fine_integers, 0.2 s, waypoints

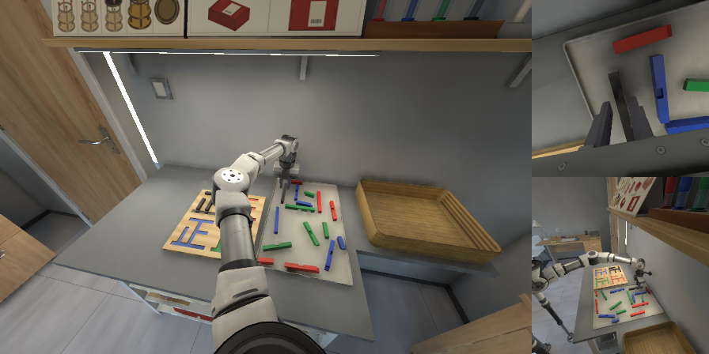R 905 -54 42, 0 0 -100, -17 -99 0, 24. Base. Head 3 38. Camera 256 5 600, 79 4 -62, 5 -100 0
90470,-5371,4232,31289,-2713,31,2385,0,0,0,519,6636

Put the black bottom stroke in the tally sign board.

90478,-5361,2493,31301,-2579,34,0,56,-49,1,519,6637
